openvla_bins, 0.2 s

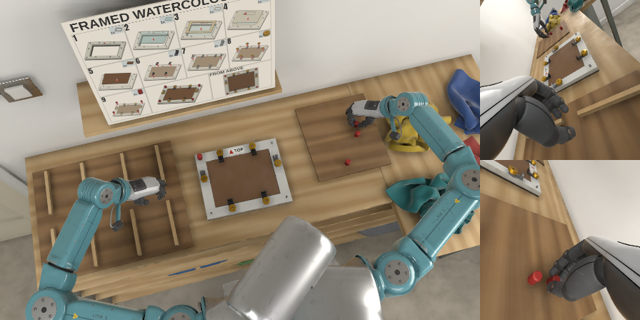R 375 -119 1447, 0 35 94, -89 -43 17, 7, tips 15 36 125, 24 58 125, 6 58 125. L -252 109 1297, 0 36 93, -84 50 -19, 25, tips 15 -27 124, 24 -66 125, 6 -67 126. Base. Camera 2159, 0 -36 -93

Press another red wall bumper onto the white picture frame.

128 128 128 128 128 128 0 128 128 128 128 128 128 128 128 128 128 128 128 128 128 128 66 128 128 128 128 128 128 128 128 128 128 128 128
